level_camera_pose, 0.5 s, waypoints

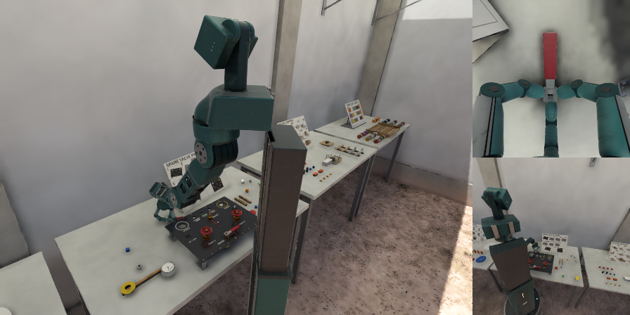R -334 889 1094, 0 100 0, -21 0 -98, 21, tips 0 -20 136, 16 9 136, -16 9 136. Base. Camera 899, 2 42 91, 100 -4 0
R417722524500600500479500402021t500500500i500500500m500500500 B500500500

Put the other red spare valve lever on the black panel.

R428701521500600500461500408006t500504497i493496495m507496496
